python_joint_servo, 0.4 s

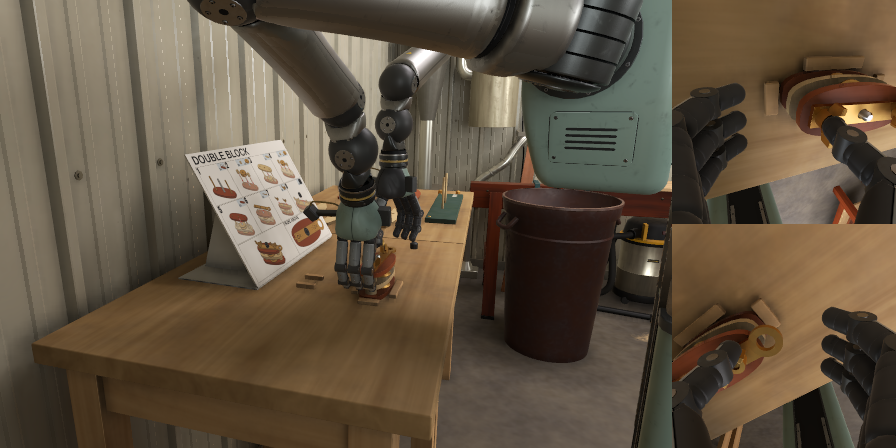R joints 108 21 -117 119 -64 5 -68, 420 -80 88, -1 -1 -100, -28 -96 1, 64, tips 0 -44 145, 23 38 147, 0 38 147, -23 38 147. L joints 105 44 -124 134 -45 -11 -85, 388 100 73, 9 -33 -94, 21 -91 34, 61, tips 0 41 145, 23 -38 147, 0 -38 146, -23 -38 147. Torso joints 767. Base. Camera -8 820 361, 52 -82 -24, -85 -53 0
right.servo_j([1.878, 0.363, -2.049, 2.074, -1.126, 0.089, -1.194])
right.gripper.move(0.064)
right.move_thumb(0.000, -0.044, 0.145)
right.move_index(0.023, 0.038, 0.147)
right.move_middle(0.000, 0.038, 0.147)
right.move_ring(-0.023, 0.038, 0.147)
left.servo_j([1.834, 0.764, -2.163, 2.334, -0.793, -0.188, -1.483])
left.gripper.move(0.061)
left.move_thumb(0.000, 0.041, 0.145)
left.move_index(0.023, -0.038, 0.147)
left.move_middle(0.000, -0.038, 0.146)
left.move_ring(-0.023, -0.038, 0.147)
torso.move(0.767)
base.move(0.000, 0.000, 0.000)

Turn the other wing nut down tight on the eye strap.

right.servo_j([1.867, 0.329, -2.018, 2.165, -1.140, 0.054, -1.072])
right.gripper.move(0.060)
right.move_thumb(0.000, -0.039, 0.144)
left.servo_j([1.828, 0.744, -2.169, 2.325, -0.808, -0.188, -1.470])
left.gripper.move(0.044)
left.move_thumb(0.000, 0.032, 0.145)
left.move_index(0.023, -0.039, 0.147)
